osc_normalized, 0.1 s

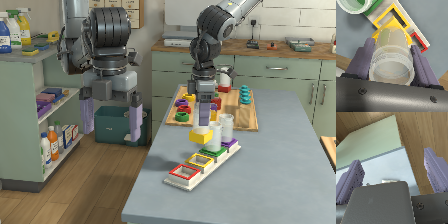R 369 -436 282, 0 0 -100, -94 -35 0, 94. L 313 -18 173, 0 0 -100, 69 -72 0, 51. Base. Camera 931 -965 605, -58 74 -35, 78 63 2

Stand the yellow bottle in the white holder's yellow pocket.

[0.000, 0.000, 0.000, 0.000, 0.000, 0.000, -1.00, 0.000, 0.001, -0.091, 0.000, 0.000, 0.000, 0.10, 0.000, 0.000, 0.000]
